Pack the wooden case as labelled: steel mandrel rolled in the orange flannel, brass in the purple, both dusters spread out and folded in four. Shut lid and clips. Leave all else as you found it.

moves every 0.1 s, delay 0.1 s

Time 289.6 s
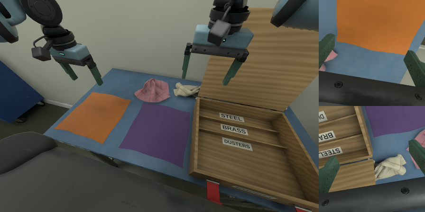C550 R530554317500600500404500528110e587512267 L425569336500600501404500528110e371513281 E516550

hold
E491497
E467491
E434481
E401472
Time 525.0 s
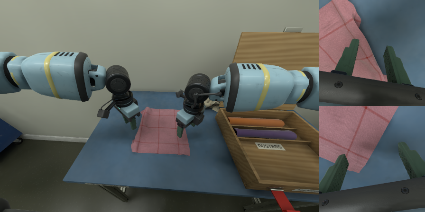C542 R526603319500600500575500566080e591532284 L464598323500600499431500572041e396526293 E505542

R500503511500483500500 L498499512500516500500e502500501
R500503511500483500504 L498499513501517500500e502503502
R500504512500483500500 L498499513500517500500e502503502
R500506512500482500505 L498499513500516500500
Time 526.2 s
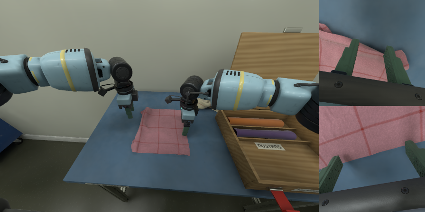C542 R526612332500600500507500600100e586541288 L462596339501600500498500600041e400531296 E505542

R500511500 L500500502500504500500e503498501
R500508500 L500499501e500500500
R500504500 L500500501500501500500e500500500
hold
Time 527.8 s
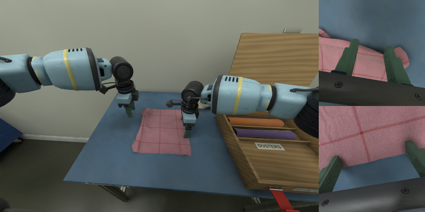C542 R529617332500600500506500600100e589544287 L463597341500600500505500600041e401531296 E505542

R517506499
R517506499500501499500
R517506499500501499500
R517506499500502499500
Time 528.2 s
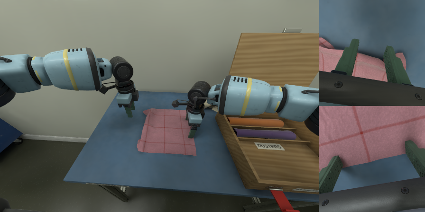C542 R534617332500600500508500600100e592544286 L463596341500600500505500600041e401531296 E505542

R515506499
R514506499
R512506499500501499500e506498497
R510506499
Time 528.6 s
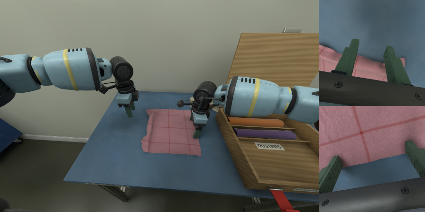C542 R540617332500600500509500600100e596543284 L463596341500600500505500600041e401531296 E505542

hold
hold
hold
hold
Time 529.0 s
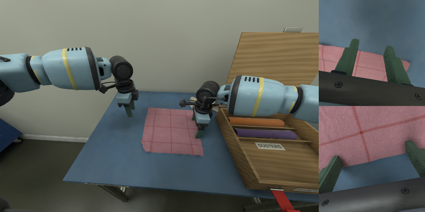C542 R541616331500600500510500599100e597542283 L463596340500600500505500600041e401531296 E505542

R502501500 L501500501
R502495500500500500493 L503500503
R501489501 L507500506
R499484504500500500490 L512502509
R493485517500499500478 L522507516500502500500
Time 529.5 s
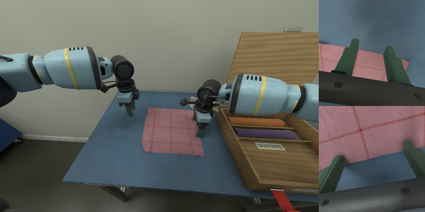C542 R542613331500600500510500599086e597540283 L465596342500600500505500600041e404531297 E505542

R488488532500499500471 L531512524
R488494540500499500500 L535517528500502500500e547512514
R490499540500499500485 L535519528501502500500
R492503536 L531520525
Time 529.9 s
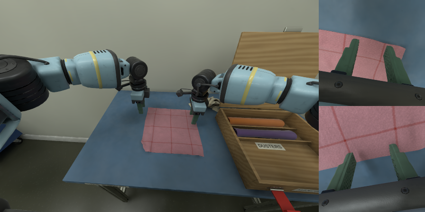C542 R538608343500600500509500600054e588541287 L476600351500600499507501600041e418535302 E505542

R493506532501500500497 L527521522
R496509521 L517520515
R499510510 L508516508
R501508504 L502511504
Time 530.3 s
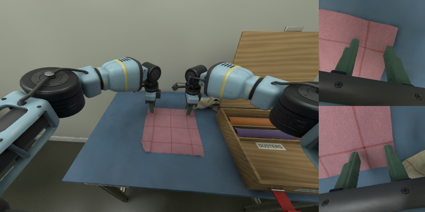C542 R535611356500600499509501600039e575545291 L487608359500600499509501600041e435543304 E505542

R501507501 L501508501
R500505500
R500502500
hold
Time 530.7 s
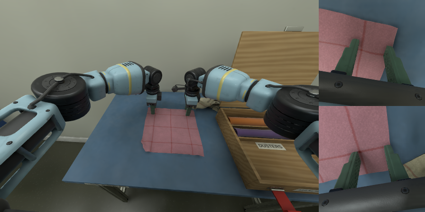C542 R535614357500600500508500600039e574547292 L488612361500600500508500600041e437546304 E505542

hold
R502502499 L500503501
R504504498 L500506502
R504506499 L500507501
R502506500 L500507500
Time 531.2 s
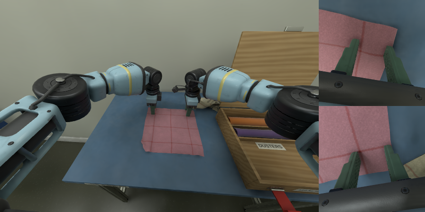C542 R536615356500600500509500600039e575547291 L488613361500600500508500600041e437547304 E505542

R500506500 L500506500500500500497
R499505500 L500505500500500500508
hold
hold
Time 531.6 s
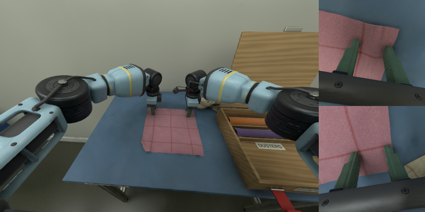C542 R537616357500600500509500600039e575548292 L488615361501600501508499600038e437548304 E505542

hold
R500506500500500500490 L500505500499500500490
hold
hold
hold
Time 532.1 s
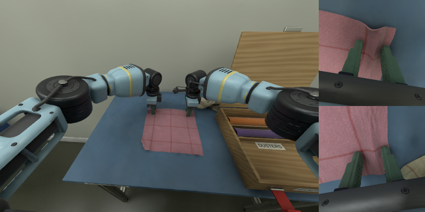C542 R537616357500600501509500600029e575548292 L488615362501600501508499600029e438548305 E505542

R500506500499500499490 L500505500499500501490
hold
R500506500500500500497
hold
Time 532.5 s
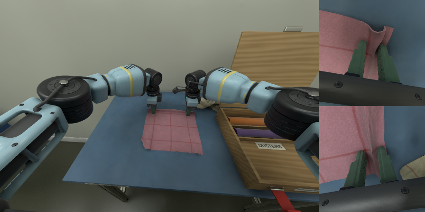C542 R536616357500600500509500600017e575548292 L488615362500600500508500600019e438548304 E505542

R500506500499499500492 L500505499499500500491
hold
L499505499499501500497
hold
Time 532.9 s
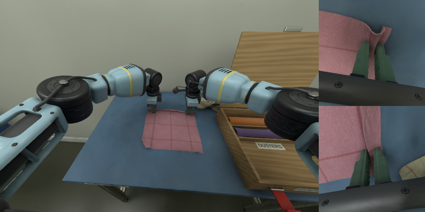C542 R536616357500600500508500600008e575548292 L488615362500600500508500600010e438548304 E505542

R500506499500500499495 L500505499499500500495
hold
R500506499499500500500
hold
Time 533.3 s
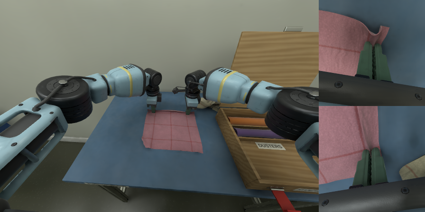C542 R536616357500600501508499600002e575548292 L488615362501600500508500600002e438548304 E505542

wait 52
R500504499 L500503500
R500502500 L500501499
R500498500 L500497499
R500493500500500500500 L499491498501500500500e496490500
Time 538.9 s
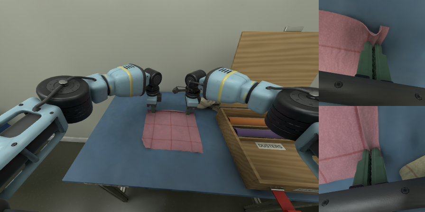C542 R536616357500600500508500600002e575548292 L488615361501600500508500600002e438548304 E505542

R500485497504500500500 L499483495504500500500e486481499
R500479491507500499500 L500478491507500500500
R500479484509500499500 L500479484509500499500
R499478482510500499500e528475488 L499477482510500499500
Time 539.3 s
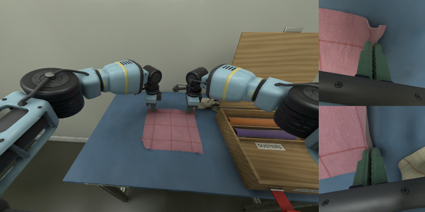C542 R536611355501600505508495600002e580544290 L488609359500600505508495600002e432542304 E505542

R499481478511500499500 L498481478511500499500
R498484476511500499500 L499484475511500499500
R498489474512500499500 L499489473512500499500
R498494473513500499500 L499493473513500499500e482478491
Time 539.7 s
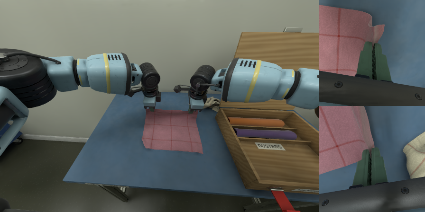C542 R536602346502597522508478597002e591534285 L487601350502598522508478597002e420531302 E505542

R498497472514500499500 L498496472514500499500e487481492
R498498472514500499500 L498497471514500499500e489485493
R497502472513500499500 L498502471513500499500
R498507472512500499500 L499506472512500499500
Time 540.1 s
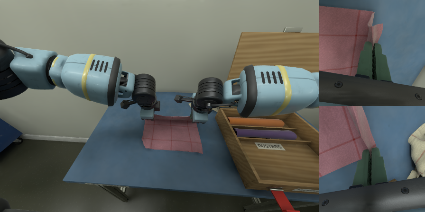C542 R535600334504591542508458590002e599530279 L486598338504591542507458590002e413524298 E505542

R498511474512500499500 L499510474512500499500
R499514476512500498500 L499513477512500499500
R499516480511500498500 L499516479511500499500
R499517482509500499500 L499517482509500500500
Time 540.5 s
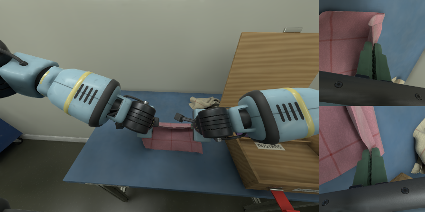C542 R534604322505581558507441581002e602532279 L485602326505581558507442581002e414524298 E505542

R499516485508499499500 L499516485508500500500
R499514488506499499500 L500514488507500499500e513510505
R499512491504500500500 L500512491505500499500
R499509494503500500500 L499509494503500500500
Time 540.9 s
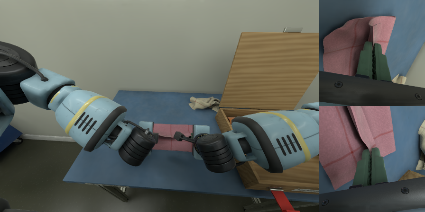C542 R534611315506573568506432573002e600538281 L485609319506573568506432573002e419529301 E505542

R500507496502500499500 L499507496
R500505498e495501503 L500505498501500500500
R500503499501500500500 L500502499
hold
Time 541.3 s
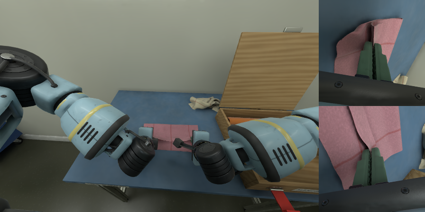C542 R534614313506571570506430571002e599541282 L485612317506571570506430571002e421532302 E505542

hold
hold
hold
R500499501500500500510 L500499501500500500510
R500498502500500500520 L500498502500500500520
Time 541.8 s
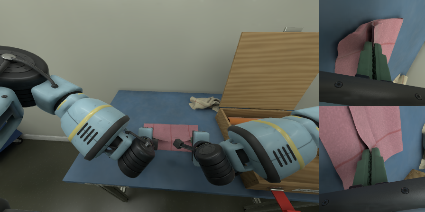C542 R534614313506571571506429570002e599541282 L485612317506571570506429571005e421532302 E505542

R500497503 L500497503
R501500502499500500505 L500498504
R501500503 L501498503
L501498502
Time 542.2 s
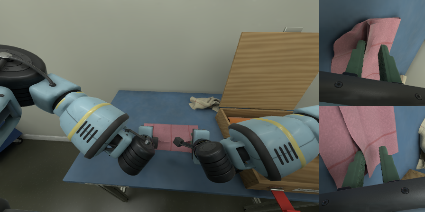C542 R534612315506570571506429570024e599540282 L485611319506571570506429571022e420531302 E505542

L500499501
L499500500500500500503
hold
L500500500
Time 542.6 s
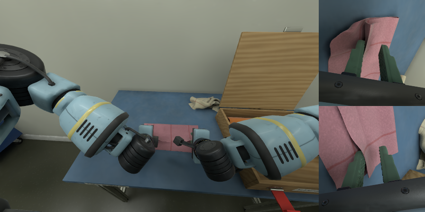C542 R534612315506571571506429570024e599540282 L485610319506571570506429571025e420531301 E505542

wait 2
R500498497 L500498497
R500496493 L500496493
R499493490 L499493490
R499492489499500500497 L499491489499500500497
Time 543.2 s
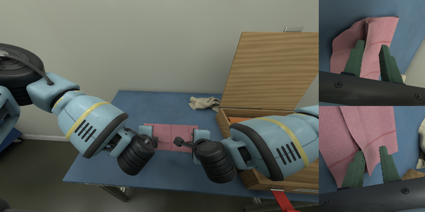C542 R534611313506571571506429570025e599539281 L485609317506571570506429571025e420530301 E505542

R499491492495500500500 L500491492495500501500
R499491497490500501500 L500491496491499501497
R498491501487501501500 L501491500487499501500
R496492502484501501496e502484495 L502493502484500501497e488487494
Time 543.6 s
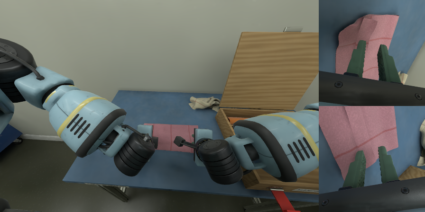C542 R533607310506576565506434575022e601536280 L485606314505576565506435575020e418527300 E505542

R496495504483500502500e500487496 L502495504483500501500
R497498506483500502500e502492497 L503498505483500501500
R498501509483500502500e498498500 L503502509483500501500
R498503511483500502496e496499502 L503503512483500501496
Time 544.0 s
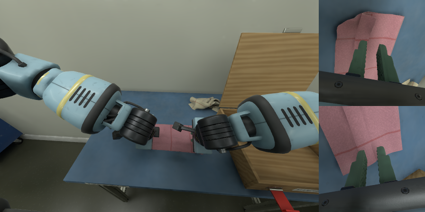C542 R532605312504591542508458590018e601531279 L486604316503591542507458590017e414524298 E505542

R498503515484500501500e493503505 L502503515484500502500
R499505516483500501500e491507507 L503505516484501502500
R500506515483500502500e489508508 L503506515483501501500
R500506514484500502500e490510508 L502506514484500501500
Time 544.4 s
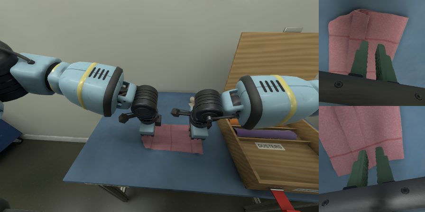C542 R531607319502598518508482598014e597533281 L487605322501598518508482598013e415528300 E505542

R500510512485500502500e488513509 L501511513485500501500
R501514511487500501500e486516510 L501515511487500501500
R500515508490500501500e490514507 L500515507490500501500
R500512503493500501500 L500512503493500500500
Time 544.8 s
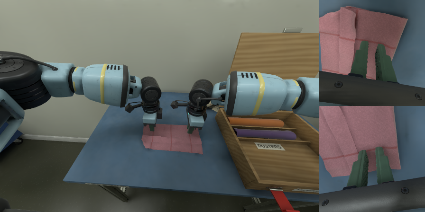C542 R531611324500600498508502600014e593538284 L488610327500600498508502600013e419534302 E505542

R500508500497500500500 L500508500497500500500
R501505500 L500505500
hold
hold
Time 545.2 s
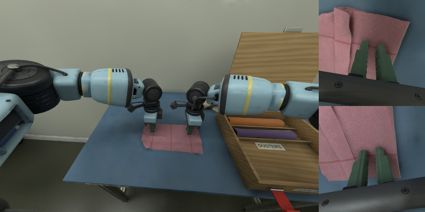C542 R531615324499600492508508599014e591541286 L488613328500600492508508599013e420538303 E505542

hold
R500502500 L499503500
R500503500 L500505500
R500504500 L500505500
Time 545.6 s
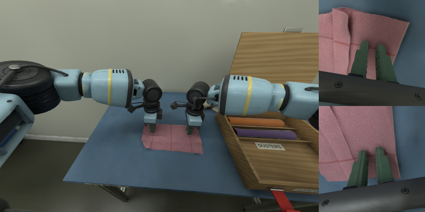C542 R531616325499600492508508599014e591541286 L488614328500600492508508599013e420538303 E505542

R500503500500500500506 L500504499500500500507
R500503498501500500500 L500503498501500500500
R499503496502500500517 L500502496502500500517
R499503494502500500500 L499502495502500500500
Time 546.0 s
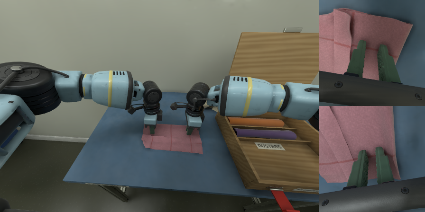C542 R531616324499600494508506599014e592541286 L488615328500600493508507599027e420539303 E505542

R500503493502500499526 L499502495502500500510
R500503493 L499502494
R500503495500500500521 L499502494501500500510
R500503495500500500500 L499501494
